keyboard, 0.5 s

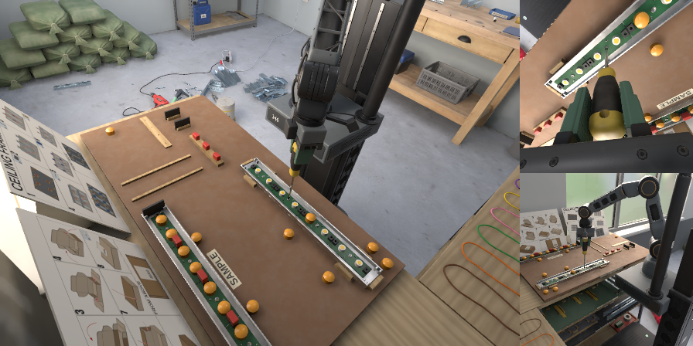R 140 474 548, 0 100 0, 18 0 -98, 31. Base. Camera 680, 6 71 70, 100 -9 0

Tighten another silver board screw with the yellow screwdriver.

> a1 f1 s2 e62 x9
